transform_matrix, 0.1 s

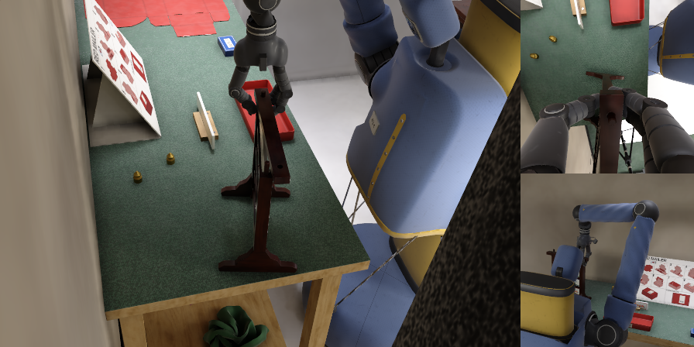R 537 107 277, -5 0 -100, -99 15 5, 11, tips 0 -18 175, 15 10 177, -15 23 179. Base. Camera 830 1099 1010, -22 -71 -67, -97 24 6
matrix: -0.148 -0.988 -0.049 0.537 -0.989 0.148 0.001 0.107 0.006 0.049 -0.999 0.277; gripper: 0.011; thumb: 0.000 -0.018 0.175; index: 0.015 0.010 0.177; middle: -0.015 0.023 0.179
base: 0.000 0.000 0.000

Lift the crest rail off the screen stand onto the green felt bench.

matrix: -0.136 -0.989 -0.051 0.542 -0.991 0.136 0.002 0.104 0.005 0.051 -0.999 0.279; gripper: 0.000; thumb: 0.000 0.005 0.164; index: 0.015 0.011 0.177; middle: -0.015 -0.012 0.161
